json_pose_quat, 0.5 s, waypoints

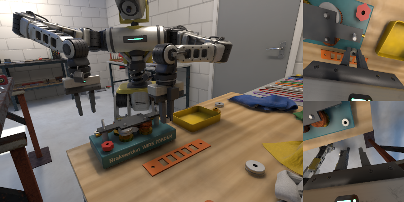R 440 -174 112, 0 0 -100, 50 -87 0, 33. L 488 103 84, 0 0 -100, -51 86 0, 19. Base. Camera 1008 39 327, -95 3 -32, 5 100 -5
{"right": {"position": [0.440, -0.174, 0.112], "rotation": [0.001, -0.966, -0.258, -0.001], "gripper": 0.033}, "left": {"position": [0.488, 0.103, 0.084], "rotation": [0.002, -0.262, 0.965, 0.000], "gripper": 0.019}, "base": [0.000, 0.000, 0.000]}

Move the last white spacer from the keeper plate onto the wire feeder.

{"right": {"position": [0.441, -0.173, 0.112], "rotation": [0.002, -0.966, -0.259, 0.001]}, "left": {"position": [0.487, 0.103, 0.058], "rotation": [0.004, -0.262, 0.965, -0.001], "gripper": 0.000}}
